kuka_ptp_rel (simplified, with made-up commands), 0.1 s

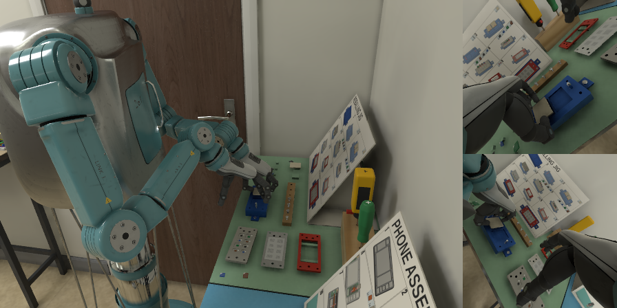R joints 13 21 -49 124 -6 -89 48, 357 -81 118, 0 0 -100, 100 9 0, 96, tips 15 -12 123, 21 106 124, 4 106 125. L joints 10 14 -38 99 -1 -61 28, 419 82 27, 2 -1 -100, -97 26 -2, 22, tips 17 -21 107, 17 -71 108, 6 -44 65. Torso joints 459. Base. Camera 328 -820 624, 1 89 -45, 100 -4 -6

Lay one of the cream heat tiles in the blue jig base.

L: PTP_REL {A1 -0.02, A2 -0.04, A3 -0.01, A4 -0.42, A5 -0.06, A6 0.41, A7 0.02}
L: GRIP(6.6)
